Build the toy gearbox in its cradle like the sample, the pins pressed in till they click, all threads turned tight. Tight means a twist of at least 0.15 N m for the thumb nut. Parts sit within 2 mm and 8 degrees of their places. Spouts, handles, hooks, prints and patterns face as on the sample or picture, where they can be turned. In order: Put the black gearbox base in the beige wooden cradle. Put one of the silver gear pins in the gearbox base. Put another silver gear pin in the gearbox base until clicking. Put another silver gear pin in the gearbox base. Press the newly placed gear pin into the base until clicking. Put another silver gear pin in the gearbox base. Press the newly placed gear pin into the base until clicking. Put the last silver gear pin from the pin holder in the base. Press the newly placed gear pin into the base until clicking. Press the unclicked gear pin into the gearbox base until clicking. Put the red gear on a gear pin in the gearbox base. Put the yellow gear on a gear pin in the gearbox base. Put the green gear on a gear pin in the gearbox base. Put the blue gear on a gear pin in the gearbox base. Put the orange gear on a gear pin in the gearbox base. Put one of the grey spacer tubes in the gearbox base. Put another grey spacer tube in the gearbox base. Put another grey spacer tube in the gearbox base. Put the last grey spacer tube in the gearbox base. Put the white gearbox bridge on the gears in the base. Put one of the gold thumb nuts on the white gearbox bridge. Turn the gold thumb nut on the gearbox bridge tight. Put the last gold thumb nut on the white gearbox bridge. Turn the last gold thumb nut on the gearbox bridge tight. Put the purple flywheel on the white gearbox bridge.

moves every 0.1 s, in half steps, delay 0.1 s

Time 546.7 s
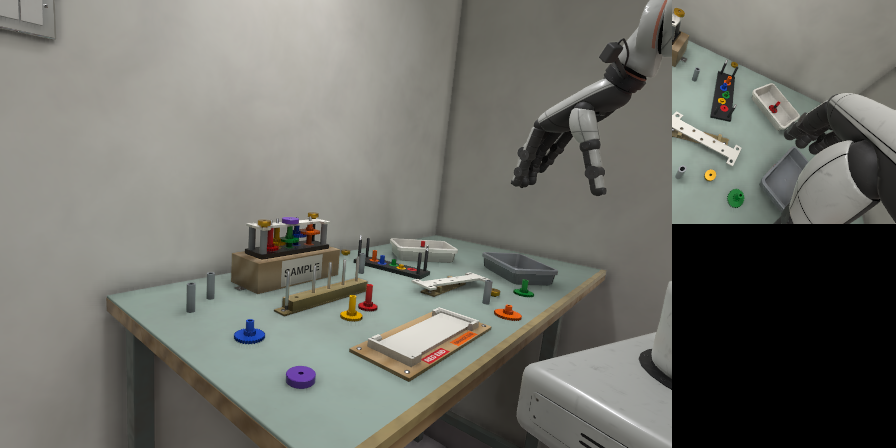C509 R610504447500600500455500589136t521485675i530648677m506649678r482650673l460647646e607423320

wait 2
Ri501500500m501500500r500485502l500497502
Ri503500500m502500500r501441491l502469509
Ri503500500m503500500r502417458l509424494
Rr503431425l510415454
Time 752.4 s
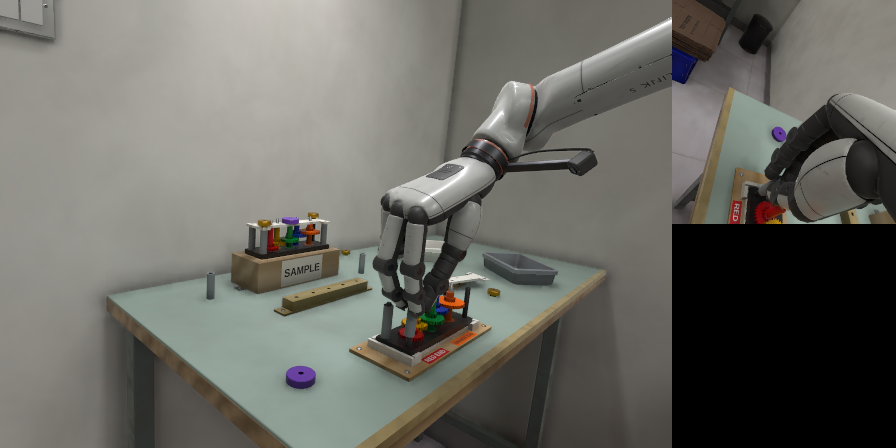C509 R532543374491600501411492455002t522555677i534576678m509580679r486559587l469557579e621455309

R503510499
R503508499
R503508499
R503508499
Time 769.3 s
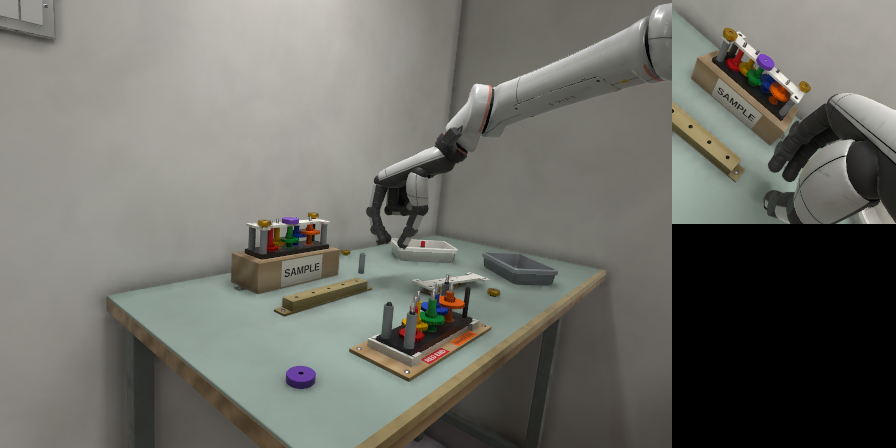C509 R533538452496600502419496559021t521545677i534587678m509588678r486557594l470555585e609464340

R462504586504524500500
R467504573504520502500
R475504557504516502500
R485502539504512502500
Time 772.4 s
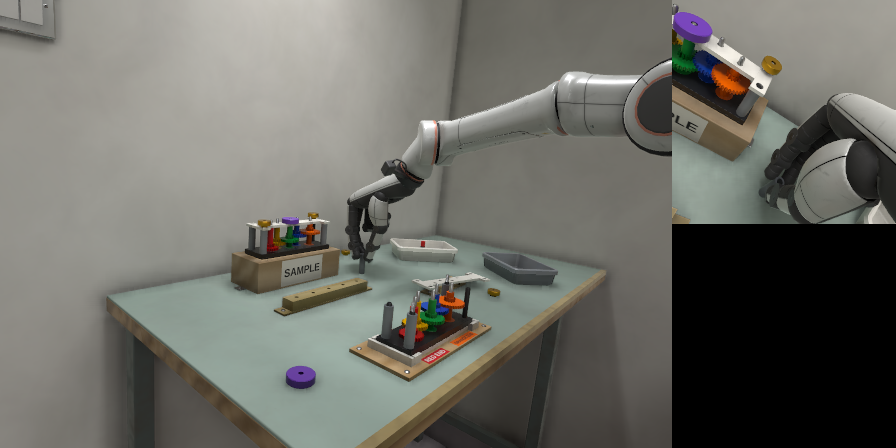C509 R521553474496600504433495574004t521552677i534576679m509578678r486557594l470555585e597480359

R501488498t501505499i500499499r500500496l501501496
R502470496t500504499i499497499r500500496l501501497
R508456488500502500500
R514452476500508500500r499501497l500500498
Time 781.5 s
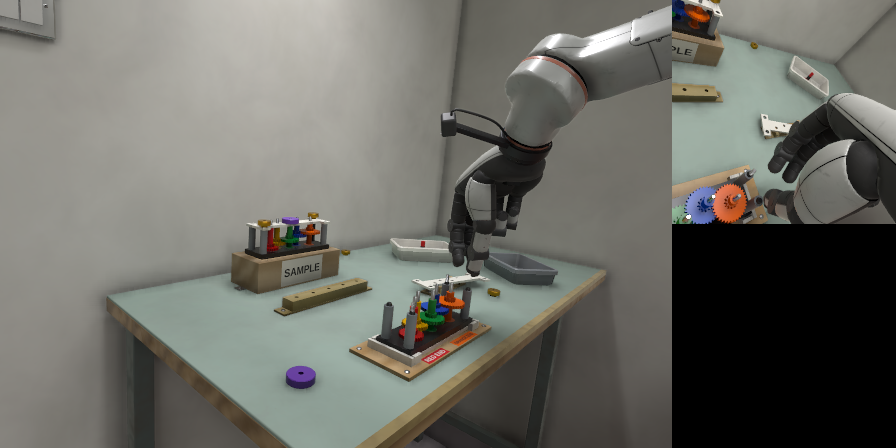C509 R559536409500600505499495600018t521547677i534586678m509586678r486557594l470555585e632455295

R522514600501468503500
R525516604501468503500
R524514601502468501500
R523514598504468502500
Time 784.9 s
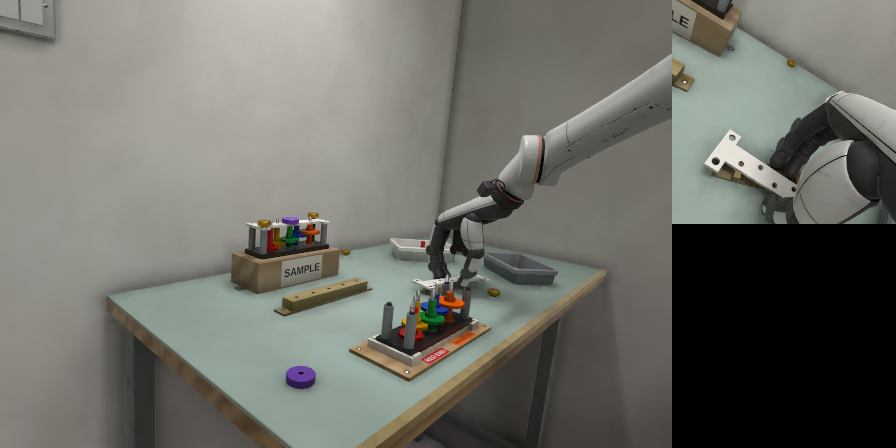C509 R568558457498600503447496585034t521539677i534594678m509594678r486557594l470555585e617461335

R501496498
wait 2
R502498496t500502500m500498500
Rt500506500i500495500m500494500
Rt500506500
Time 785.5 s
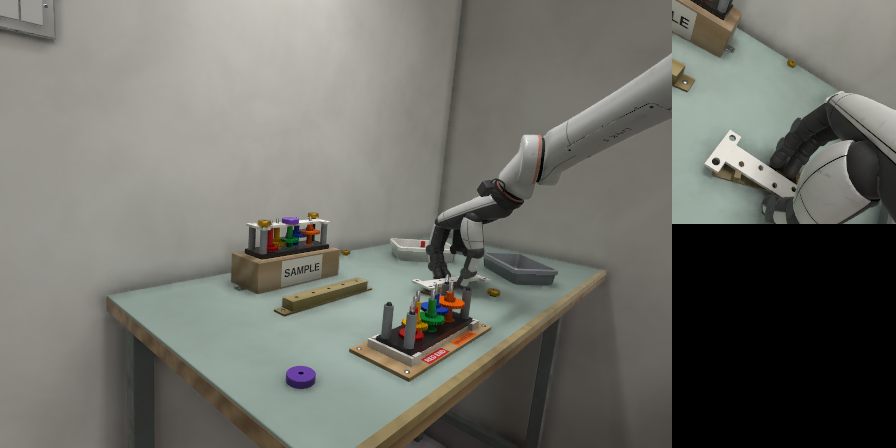C509 R568558457498600503447496585032t521540677i534594678m509593678r486557594l470555585e617461335

R501498498t500505500i500495500m500494499
Rt500505500i500495500m500494499
Rt500500499i500495500m500499500
Rt500503499i500499500m500499499
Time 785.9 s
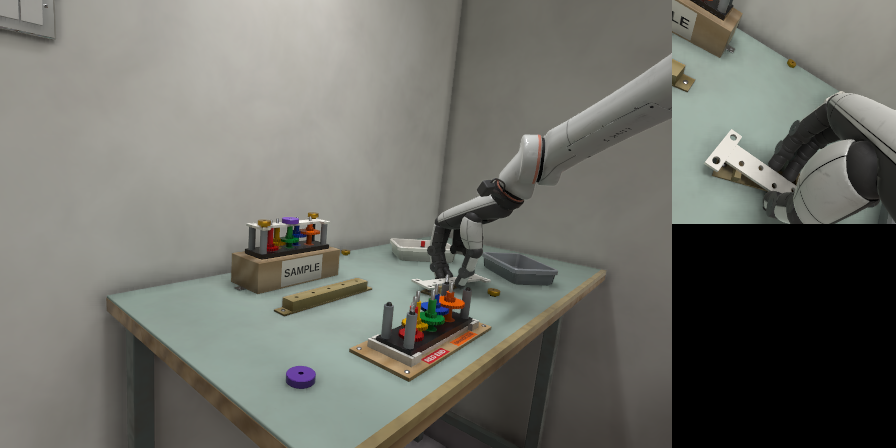C509 R568558457498600503447496585022t521544677i534588678m509587678r486557594l470555585e617461334

Rt500508498i499499499m500497498r500501498l500501498
Rt501511498i499499499m500496498r500500496l501500496
R501486498t501509498i499497499r500500496l501501496
R501470498r500500496l501501496
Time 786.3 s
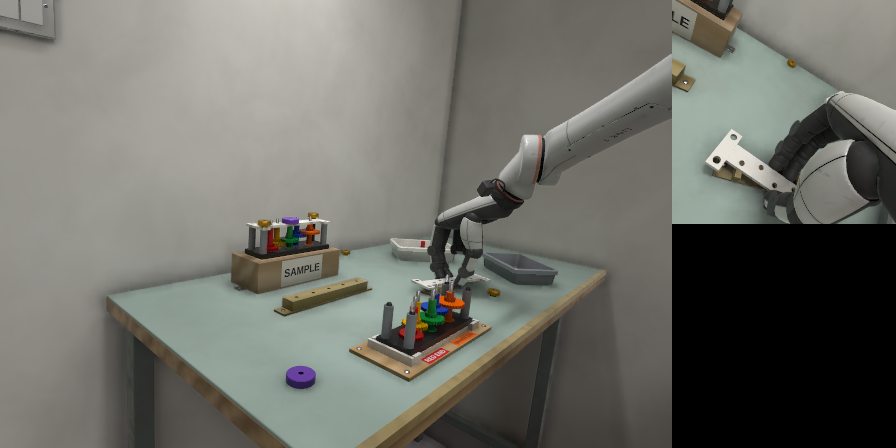C509 R568558457498600503447496585021t522545677i533589678m509588678r486557591l470556582e617461334

R496448489r500500496l501501496
R490434475500498500500r500501496
R481436453500494500500r500501496l500501497
R472452430500492500500r500501496l500501497
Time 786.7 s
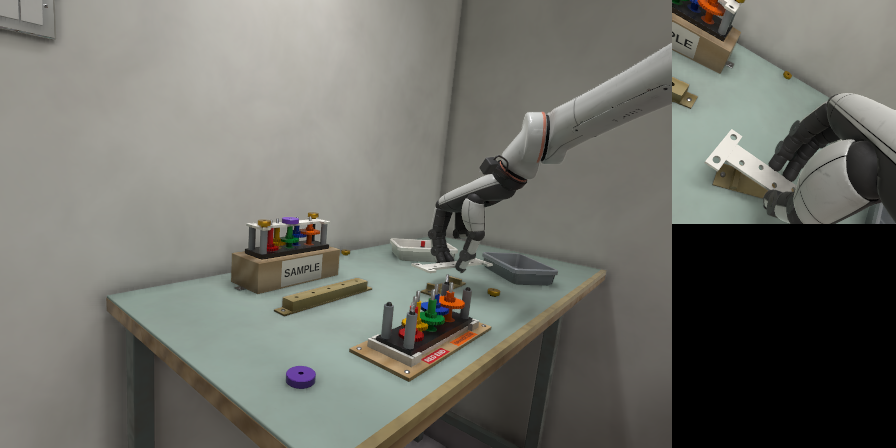C509 R567548454498600503447496585021t522545677i533589678m509588678r486557587l470557578e618459330

R463464413500490500500
R461470407498488499500r499501496l500501497
R460474405498486499500
R460474405497486501500
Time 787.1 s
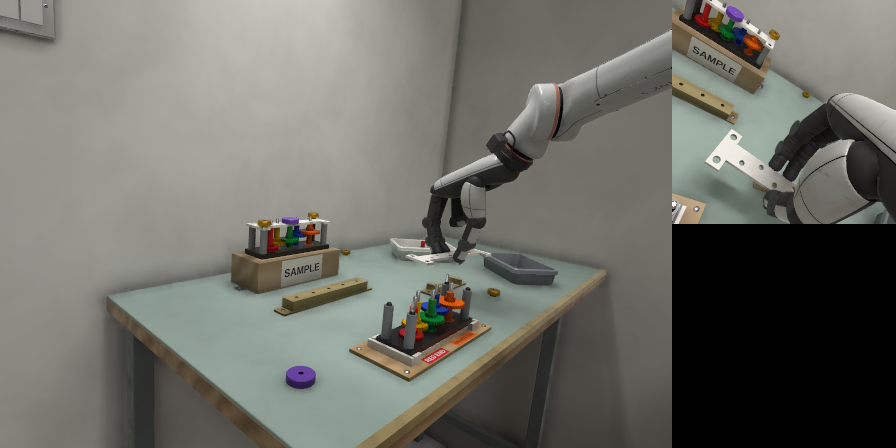C509 R559539435498600504440496580021t522545677i533589678m509588678r486558581l469558574e620456315

R459474402497488501500r500502499l500501499
R460474405497488501500
R458474404497488501500
R459474406497488501500t500507498r499502499
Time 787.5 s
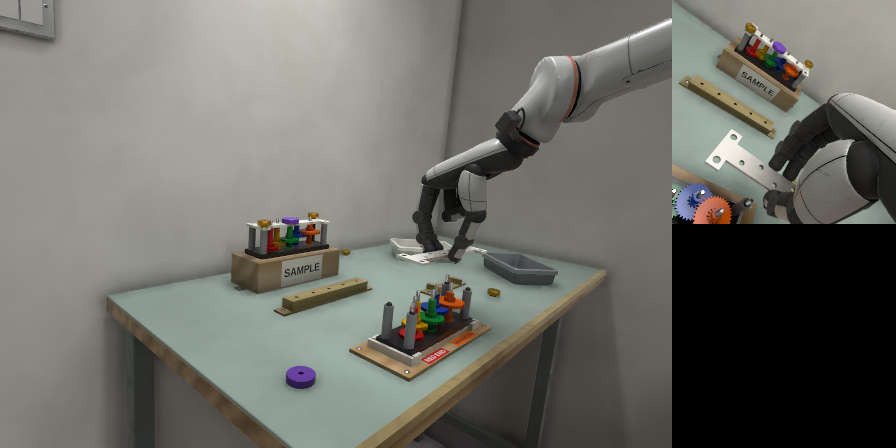C509 R550533414498600504433495574021t522545677i533589678m509588678r486560580l469560573e625455301

R463478413498488499500
R468486424498490499500
R477504442496492500500
R484524461496494500500
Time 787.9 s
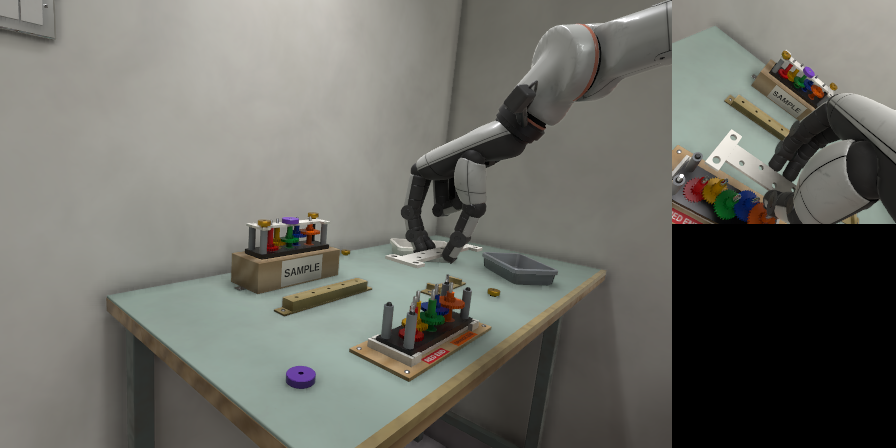C509 R542530396498600504428496569021t522545677i533589678m509588678r485561579l469560572e632455292

R493534479497496501500
R497534492
R501522498
R500508500
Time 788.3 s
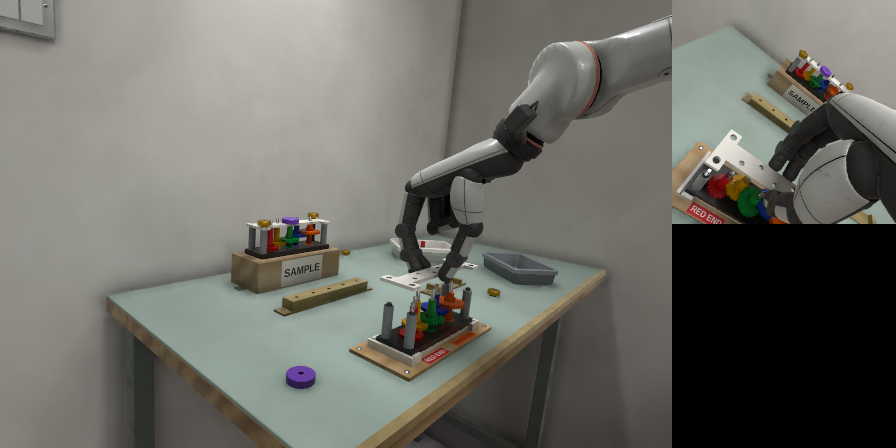C509 R540536392498600503426497567021t522545677i533589678m509588678r485561579l469560572e633456291

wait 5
R502500501
hold
hold
R503498499
hold
R503500499
R503504499499498502500
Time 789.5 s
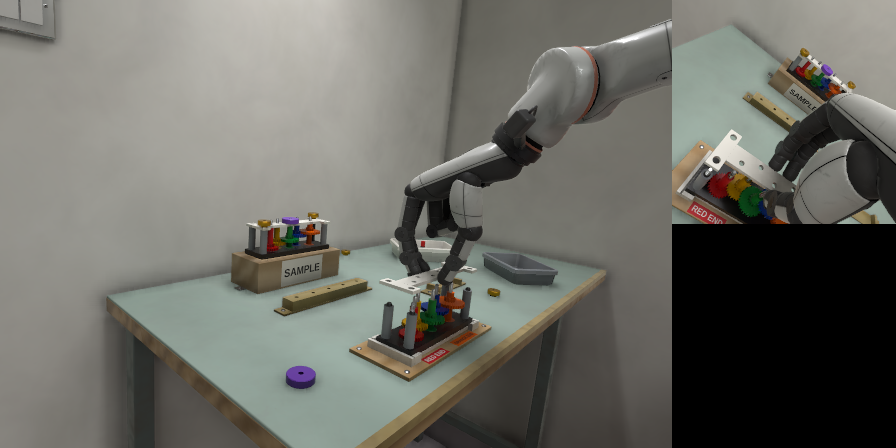C509 R540537392498600503426497567021t522545677i533589678m509588678r485561579l469560572e633456292

R504508500
R504510500498496499500
R504508497
R503504499
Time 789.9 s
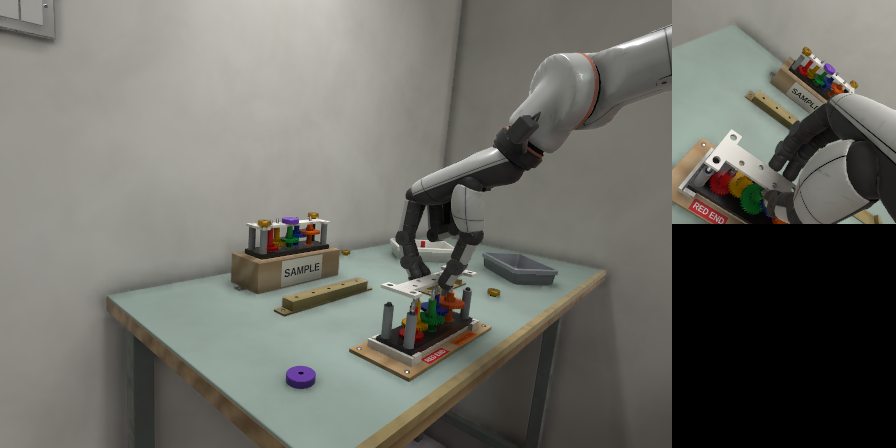C509 R541539392497600502425497566021t522545677i533589678m509588678r485561579l469560572e633455292

R503500499499500502500
hold
hold
hold
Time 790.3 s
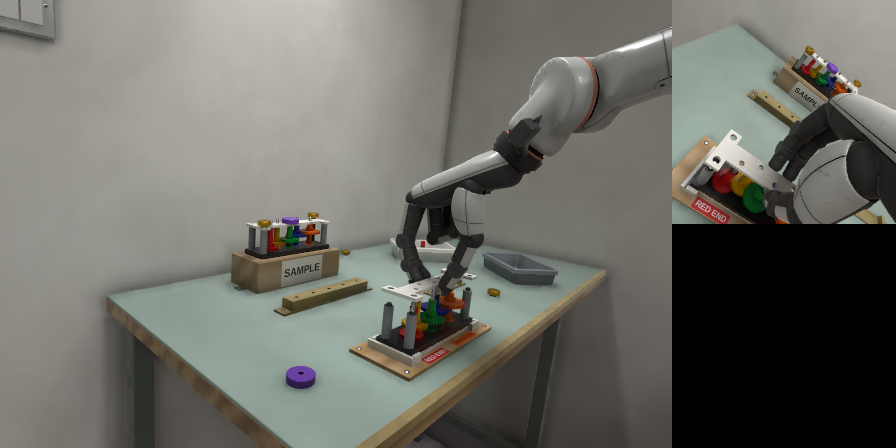C509 R541540392497600501424497565021t522545677i533589678m509588678r485561579l469560572e633455292

R502502501
R502506501
R503510499
R503510499
R503510499
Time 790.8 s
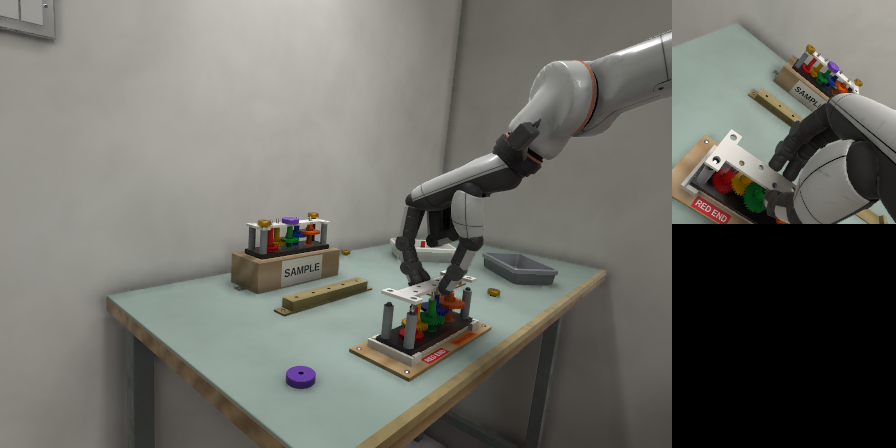C509 R541541392497600501424497565021t521545677i533589678m509588678r485561579l469560572e632455292

R502508501
R502508501
R503508499
R501508498
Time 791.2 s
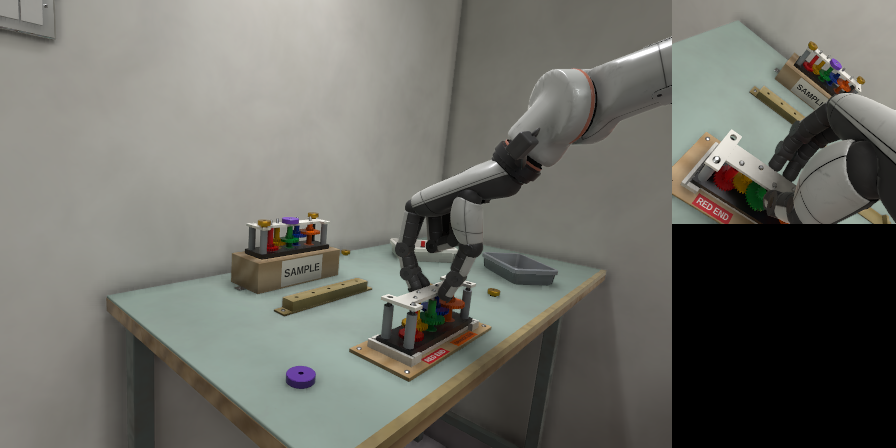C509 R541543392497600501424497565021t522545677i533589678m509588678r485561579l469560572e632455293

R500508500
hold
hold
R503500499
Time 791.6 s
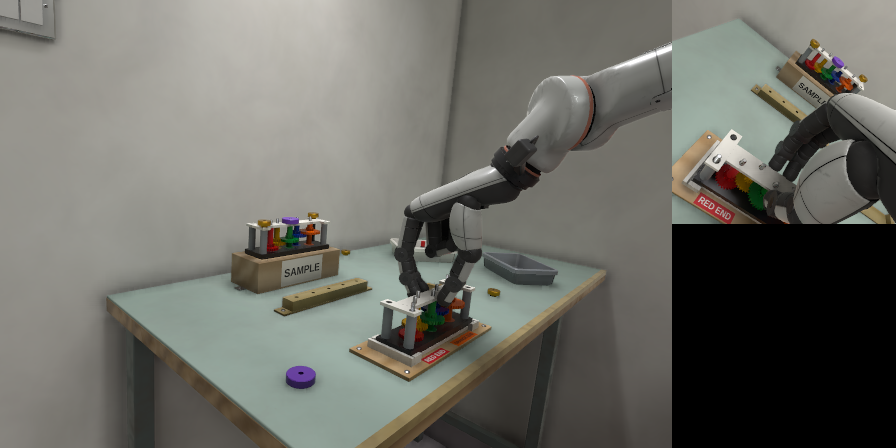C509 R541545392497600501424497565021t521545677i533588678m509587678r485561579l469560572e632455293

hold
Rt500505499i500497499m500497499
Rt500501500i500499500m500499500
Rt500499500i500501500m500501500
Rt500499500i500502500m500502500
Rt500498500i500502500m500502500
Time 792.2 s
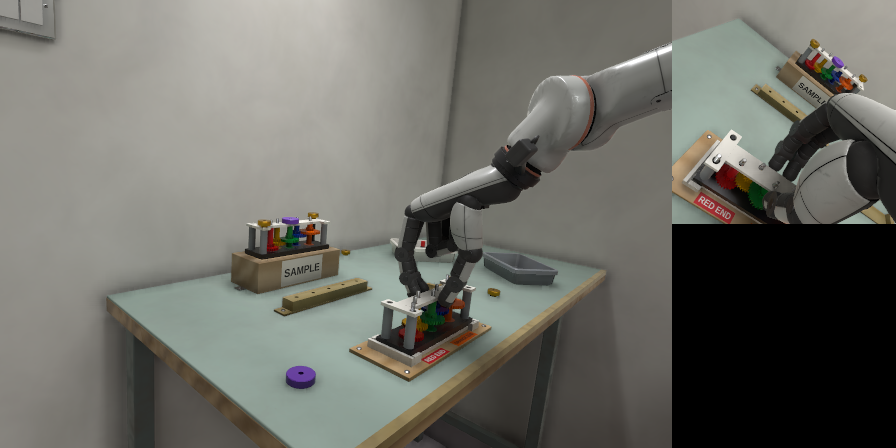C509 R541545392497600501424497565024t521544677i534589678m509588678r485561579l469560572e632455293

Rt500498500i500503500m500503500
Rt500496500i500504500m500504500r500499502l500499502
Ri500503500r500498506l501497504
Rm500502500r501495507l501497508
Rr500498508l501499504
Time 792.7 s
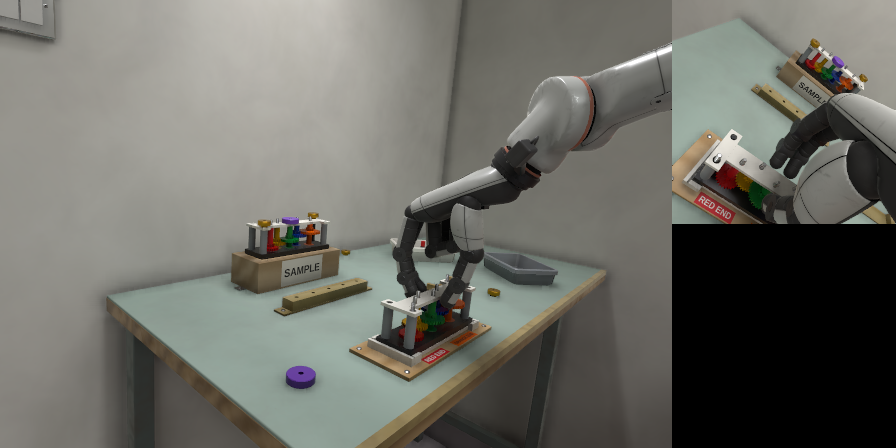C509 R541545392497600501424497565032t521540677i534594678m509593678r485560582l469558574e632455293

R502496501r500500505l500500502
R502482501r500501505l501500502
R503468499r500500503
R501464498r500500503l501500502
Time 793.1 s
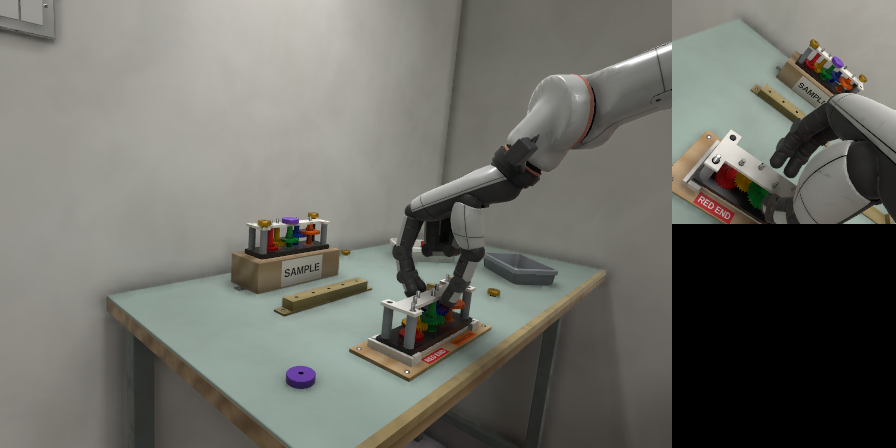C509 R541544392497600501424497565033t521539677i534594678m509594678r486558590l469557580e632455293

R501472498l500500502
R502484501r500500502l500500502
R502494501
Rl501499502
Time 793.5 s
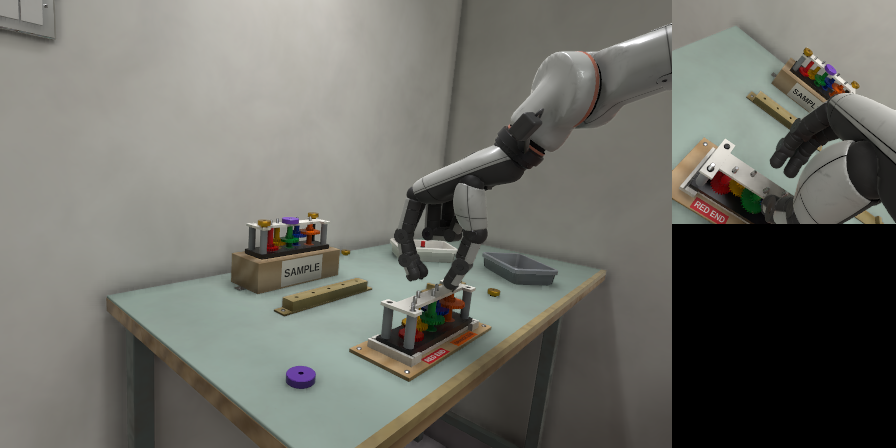C509 R541538392497600501424497565033t521539677i534594678m509594678r486558593l469557583e633456292

hold
hold
Rt500493501i499509502m499494496
Rt499476503i496528504m498476477
Rt500458501i492542501m499471454
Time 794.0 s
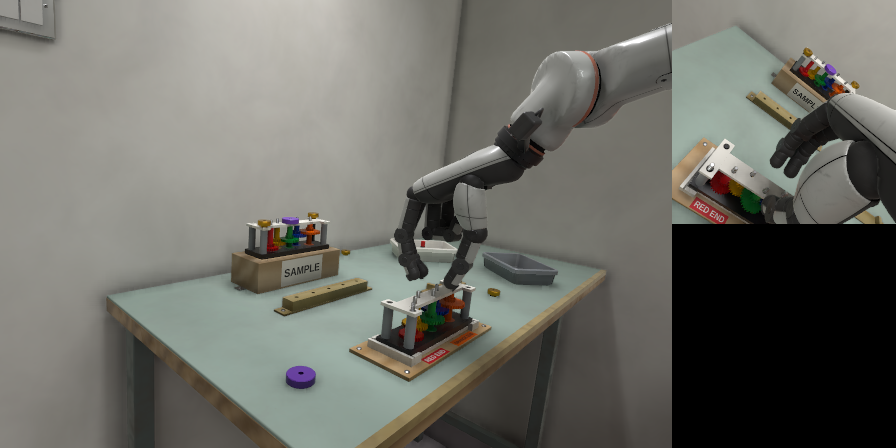C509 R541538392497600501424497565035t521538677i533596679m509592677r486557594l470556584e633455292

Rt500456497i493541496m501477444
Rt501469495i492525494m501495459
Ri495511496m501500478
Rm500500489
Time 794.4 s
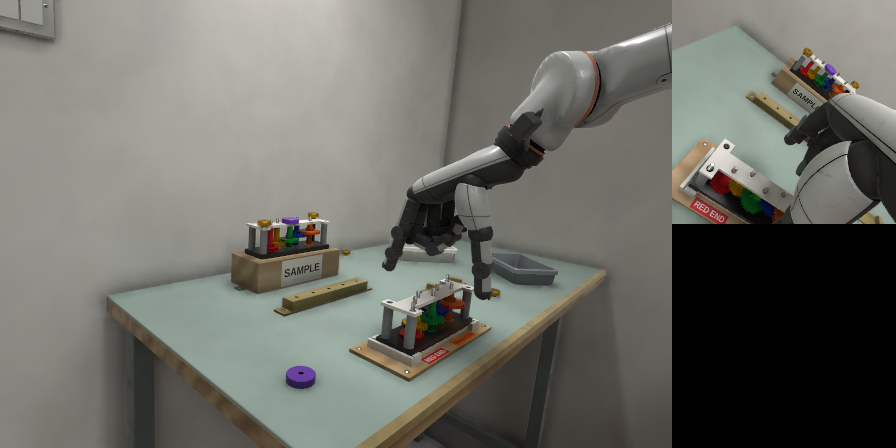C509 R541538392497600501424497565092t521490676i525645678m508561616r486557594l470556584e633455292

hold
hold
hold
hold
hold
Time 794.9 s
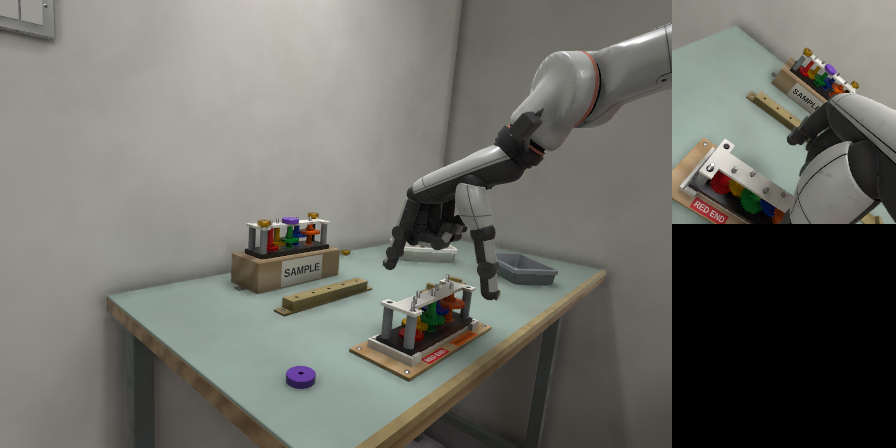C509 R541538392497600501424497565097t521484675i522644678m508561605r486557594l470556584e633455292

R512502512t500505501i499500500
R524506528t500513502i500494501
R542512545t500517501i500489500
R557518561501502498500t500514501i500489500
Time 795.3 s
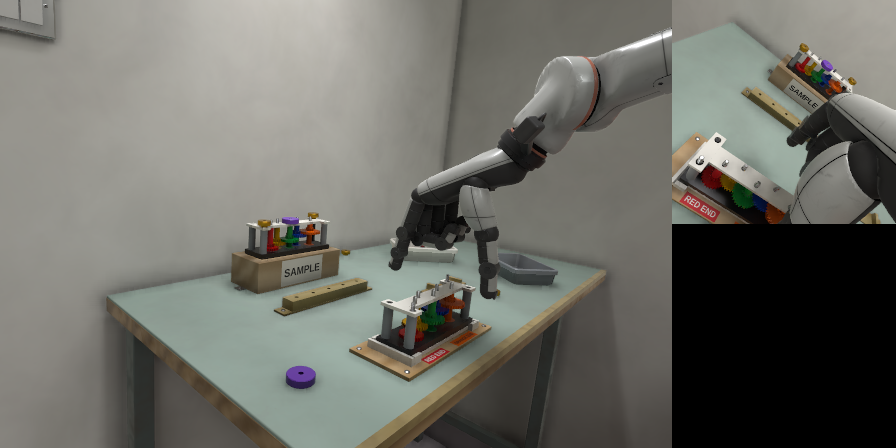C509 R544539396497600501424497565085t522494677i521639679m508561605r486557594l470556584e632455292

R567522573t500511500i500491499
R568520575t500512500i500489500
R568520575501502498500t500512500i500489500
R568522575t500511500i500488500
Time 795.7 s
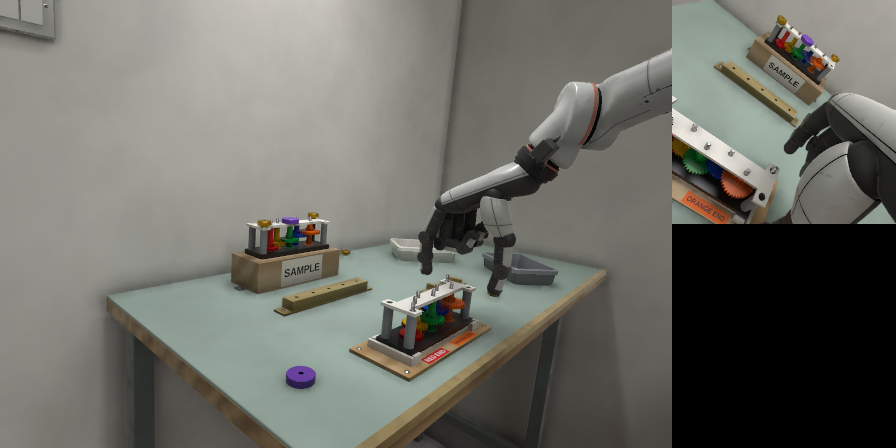C509 R558544412498600501425498566061t522510677i521624678m508561605r486557594l470556584e626455299

R568520575501502498500t500509498i500488496
R568520575t500509493i500488489
R569520574501502498500t500509485i501488480
R569520574t501508484i502490483
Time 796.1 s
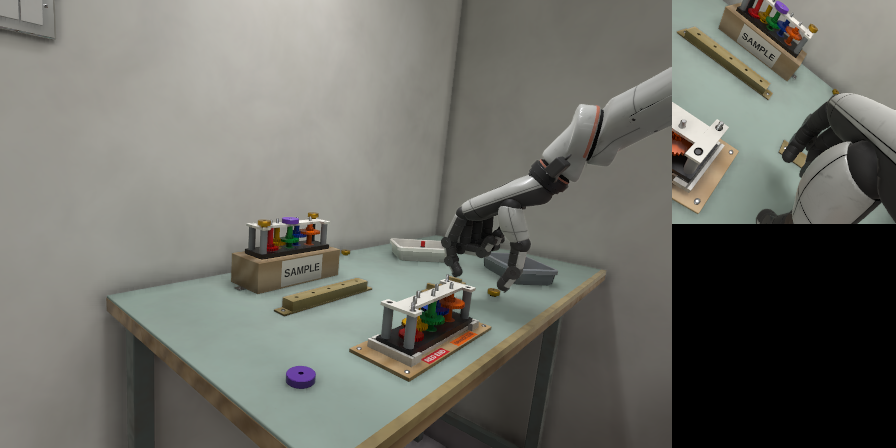C509 R573549429498600500425499567039t522524672i522607670m508561605r486557594l470556584e623455311

R567520573501502498500t500503492i502490491
R562520568t501505492i501491498
R551516556t502510495i501496500
R539514544503502499500t500502498i500498499r500500499
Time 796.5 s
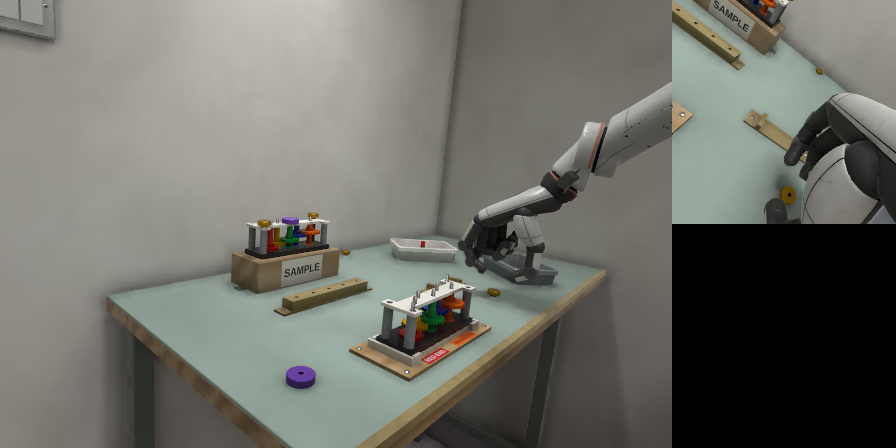C509 R587553444499600499426500567024t523532657i524594657m508561605r486557594l470556584e623458326

R525516526t500507498i501492497m500501497r500500497l500500498
R513516511t500499499i500498500m500501501r500499500l500500501
R505510503501502498500t501505499r500500501l500500501
Rt501506498i500496499m500500501r500500499l501500500
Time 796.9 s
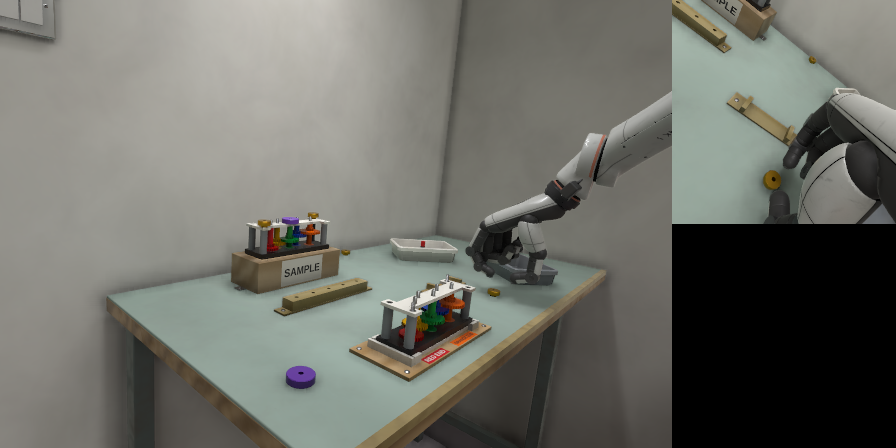C509 R591557450499600500426500568018t523537655i525591656m509562604r486557593l470555584e624460333

Rt501513495i502488495m500500496r500500496l501501496
Rt500499500i500501500m500500501r500500501l501500500
Rt500497502m500500502r500500502l500500502
hold
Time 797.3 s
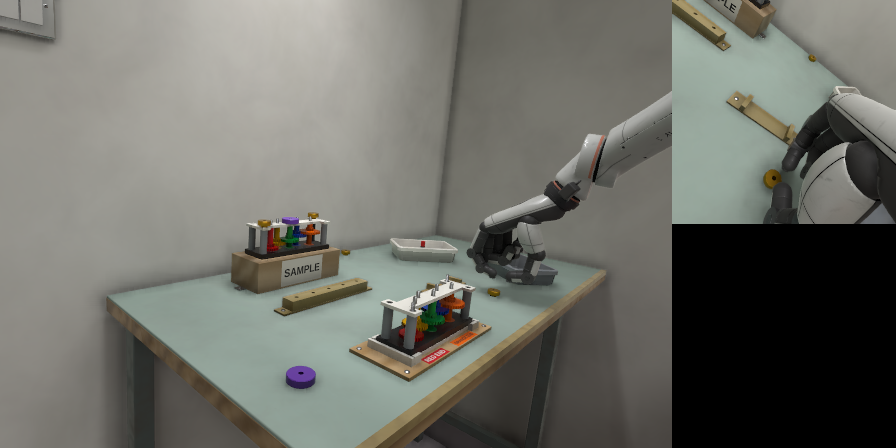C509 R591557450500600500427500568009t524544653i525588655m509561604r486557593l470556583e624460333

hold
R499498497
hold
hold
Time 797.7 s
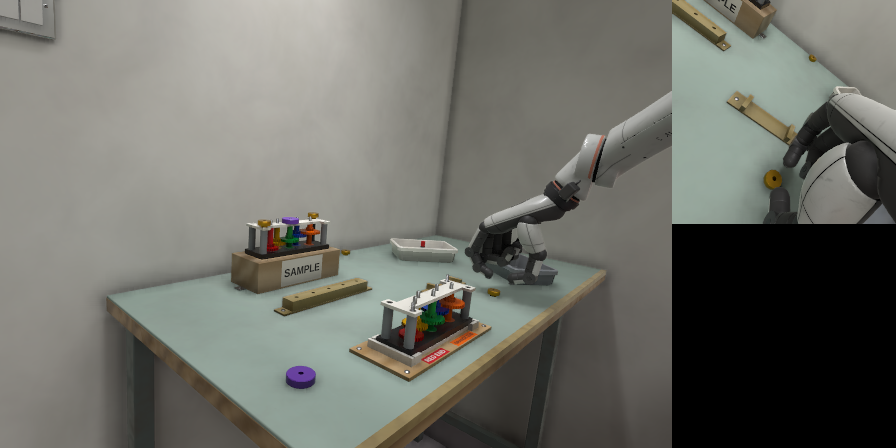C509 R591557450500600500427500568014t524541655i525592656m509562605r486557594l470556585e624460333

hold
R501500498
R498504499
R496506503
R496508503
R496506503
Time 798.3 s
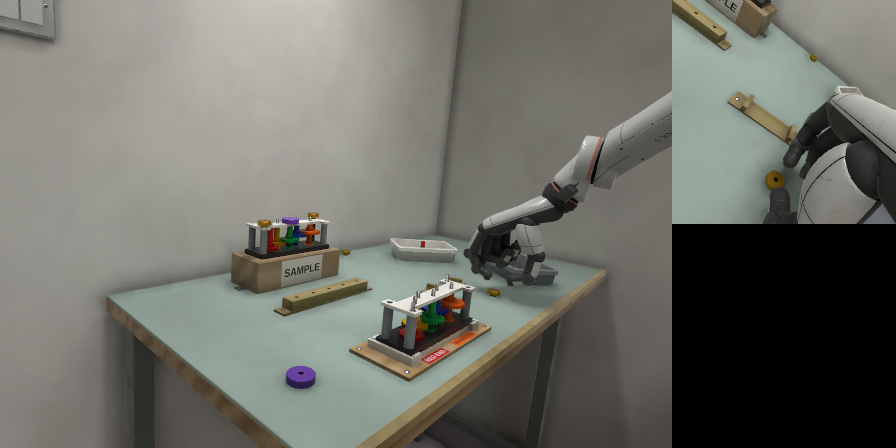C509 R591558450500600500427500568014t524541655i525592656m509562605r486557594l470556585e624460333

R496506503
R497506501
R498508499
R498510499
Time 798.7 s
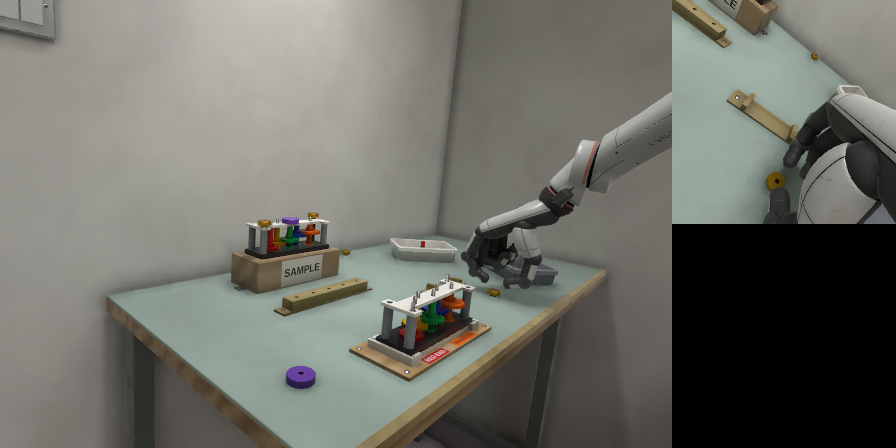C509 R590560451500600500427500568014t524541655i525592656m509562605r486557594l470556585e624461335

R498510499
R501510498
R501510498
R501508498
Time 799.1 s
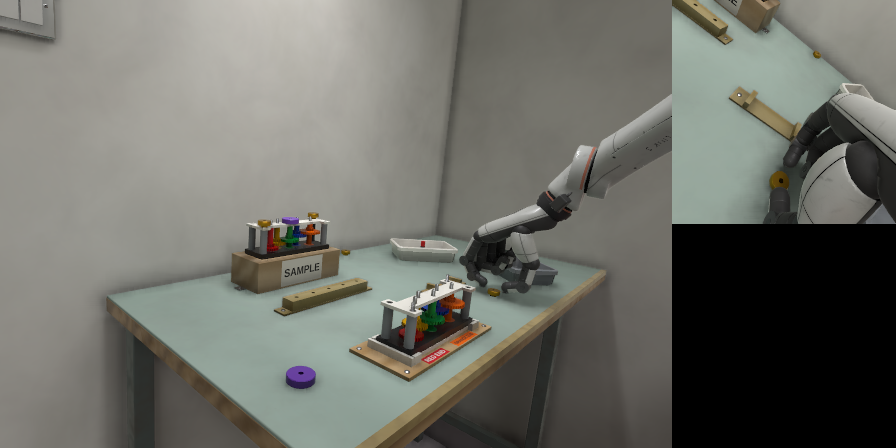C509 R589563451500600500427500568014t524541655i525592656m509562605r486557594l470556585e623461336

R501508498
R501508498
R501510498
R501506498
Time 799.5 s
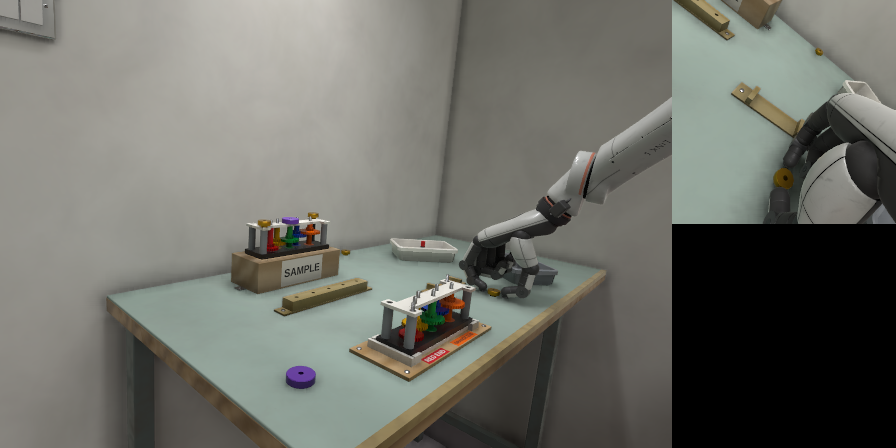C509 R589565451500600500427500568014t524541655i525592656m509562605r486557594l470556585e623461336

hold
R501498498
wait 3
Ri499500501
hold
Rt500507500i500496501
Rt500506500i500495500
hold
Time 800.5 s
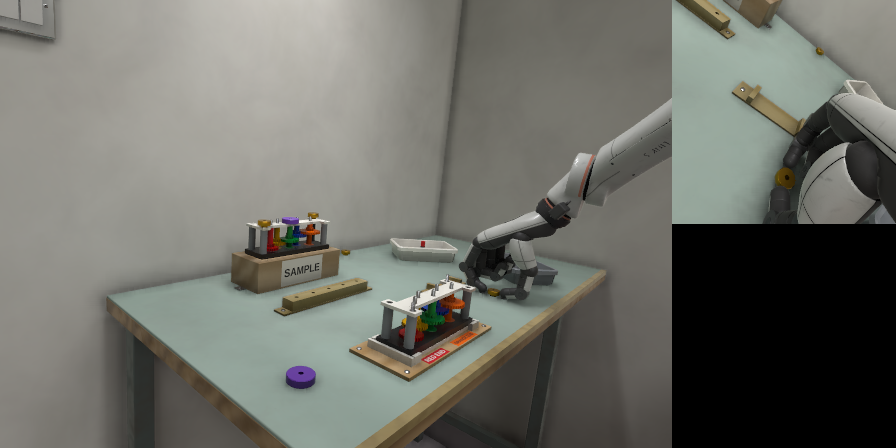C509 R589566451500600500427500568010t524545655i524591657m509561605r486557594l470556585e623461337

Rt500497500i500499500
Rt501499499i501498499m500500499r500500499l500500499
Rt501501498i501496498m500500496r500500496l501500496
R502492496t501503498m500500495
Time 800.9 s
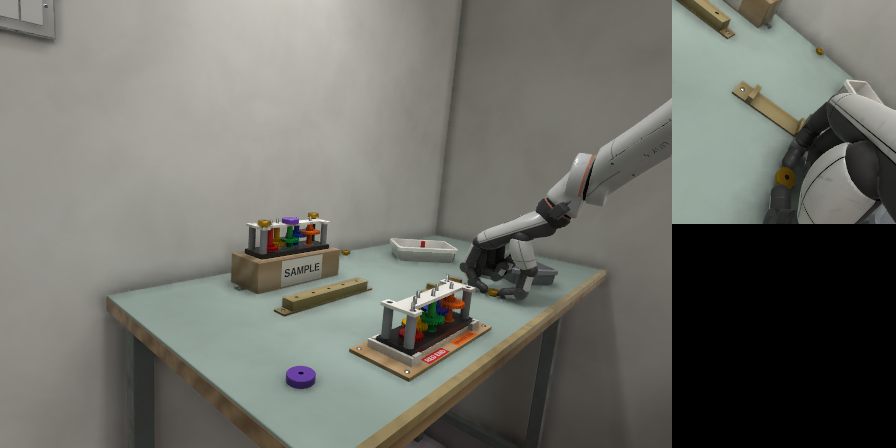C509 R589566451500600500427500568009t524545655i525588656m509561604r486557593l470556584e623461337

R501472498t500503499i500496499m500500495r500500496l501501496
R496446494503498499500m500500495r500500496l501501496
R488424483500494500500m500500496r500500496
R475420465500488500500t500503499m500500496r500501496l500501497
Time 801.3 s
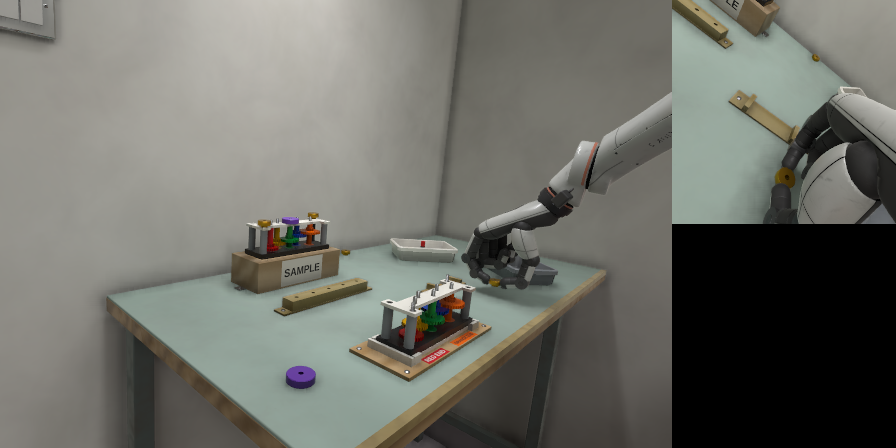C509 R589558450500600501426500567007t524545654i525587656m509561597r486557587l470557579e623460334

R459430447500480500500t500504499m500501496r500501496l500501497
R448450430498474499500l500501497
R439464421497470501500m500501497r499501498
R435478415497468501500
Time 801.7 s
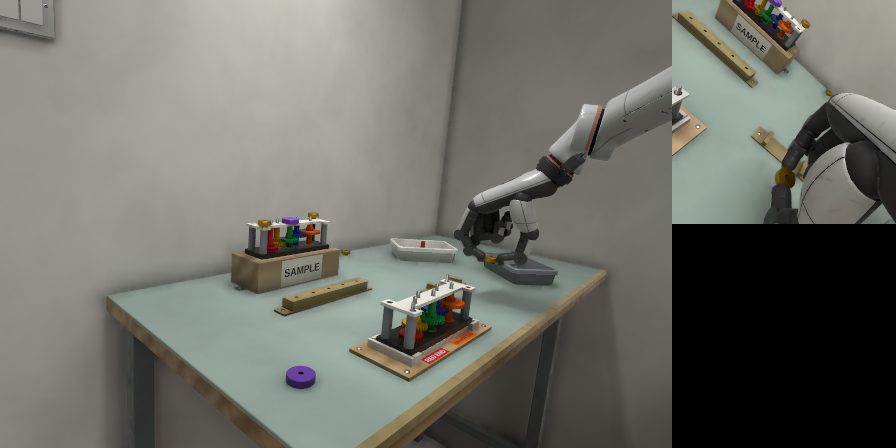C509 R579545438500600501416500555007t524546654i525587656m509562593r486558583l470558575e623457324

R435482415497468501500m500501499r499502499
R433484414497468501500
R432482411497466501500
R436482413497466501500
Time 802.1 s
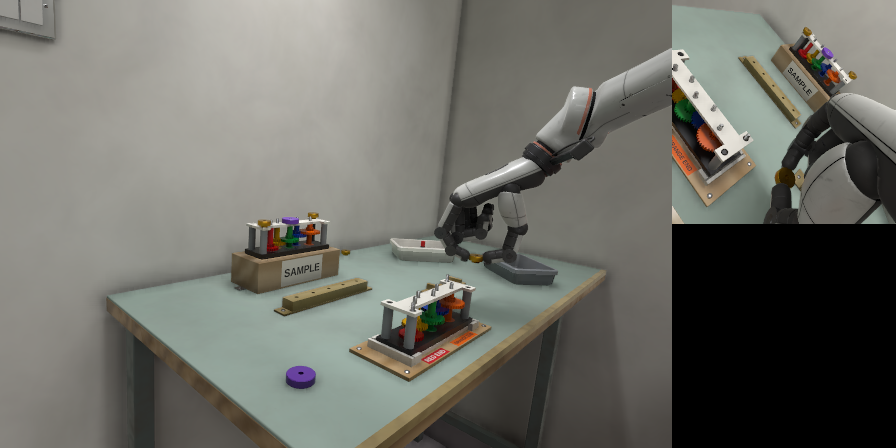C509 R565541419501600501406500533008t524546654i525587656m509563591r486559582l469558575e622455315

R435484415496468503500
R431482413496468503500
R433482414497468501500
R436482413497468501500
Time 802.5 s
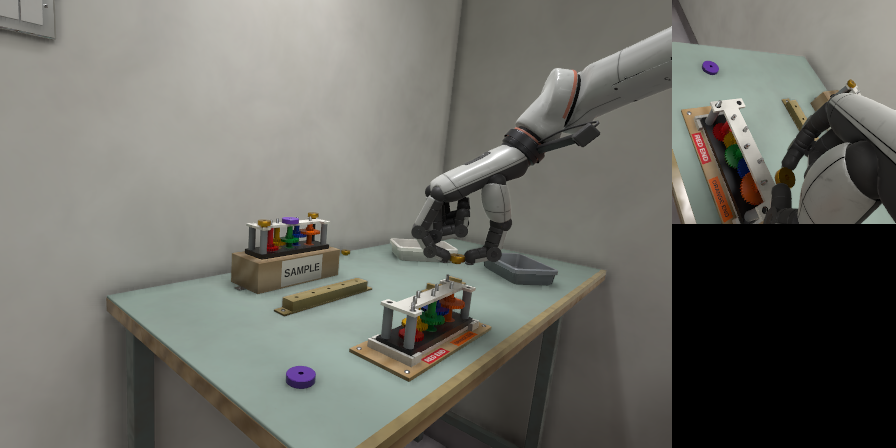C509 R551537400501600501400501509008t524546654i525587656m509563591r486559582l469558574e623455308

R436484413496468503500
R436486417496468503500
R443492425497472501500
R454506440497478501500
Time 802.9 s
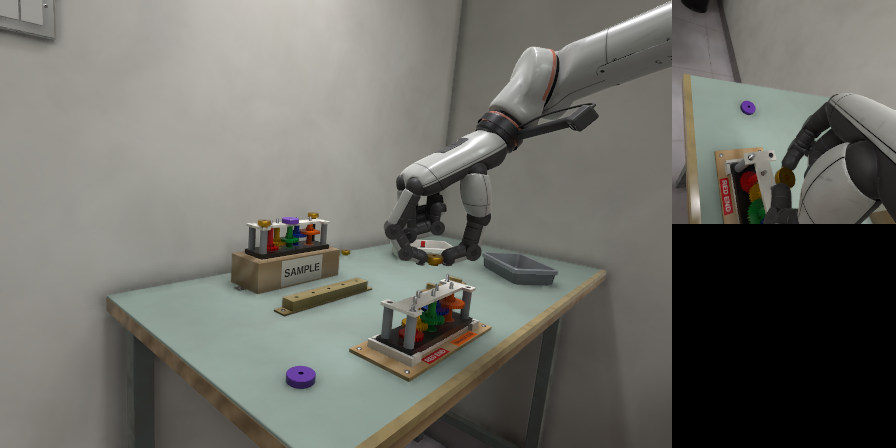C509 R537534382501600501401501486008t524546654i525587656m509563591r486559582l469558574e624455305

R469526458498484504500
R483538476498490504500
R494536490
R499526497
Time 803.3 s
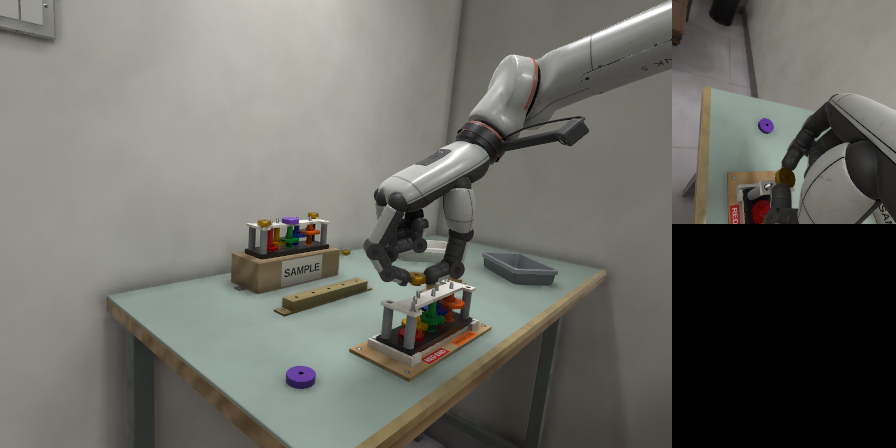C509 R531540374500600501403501476008t524546654i525587656m509563591r486559582l470558574e623455305

R501510498
hold
hold
hold
hold
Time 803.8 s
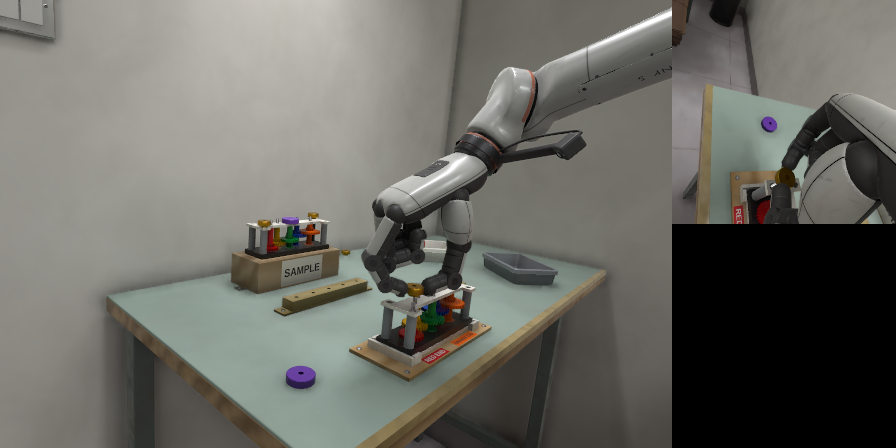C509 R530542374500600500403500476008t524546654i525587656m509563591r486559582l469558574e622455306

hold
R504498502
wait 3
R504500497
R505502498
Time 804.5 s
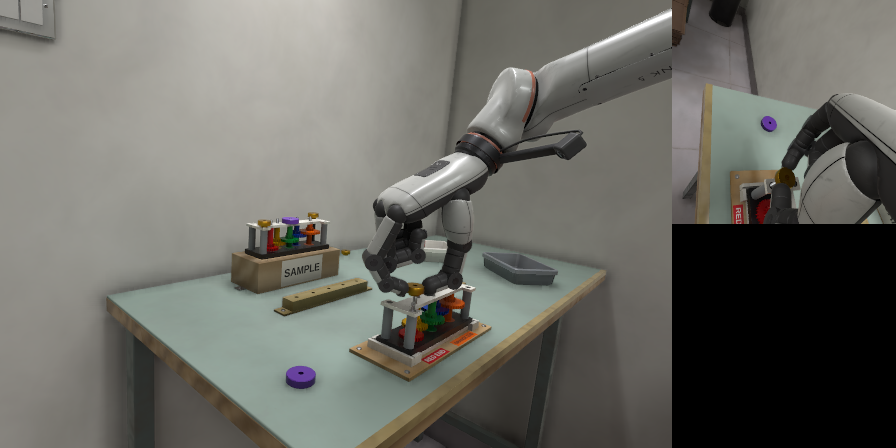C509 R531542374500600500403500476008t524546654i525587656m509563591r486559582l470558574e622455306

R505504498
R504506497
R503506499
R500504500
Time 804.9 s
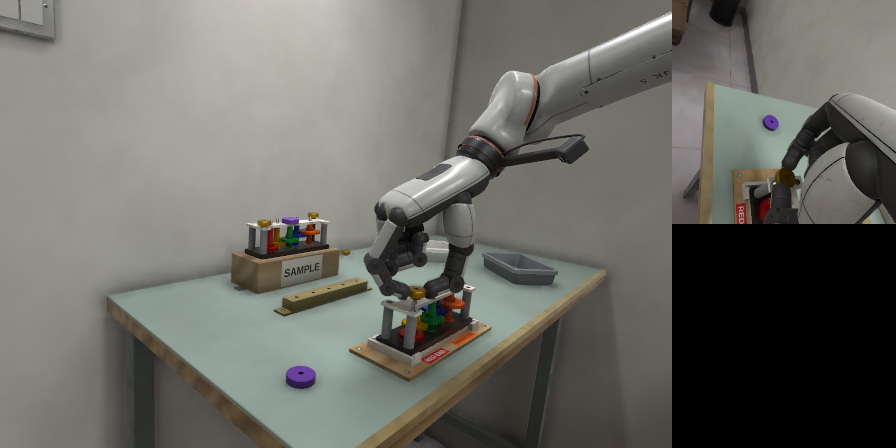C509 R531544374500600500403500476008t524546654i525587656m509563591r486559582l470558574e622455306

R500504500
R501506498
R503508499
R503508499
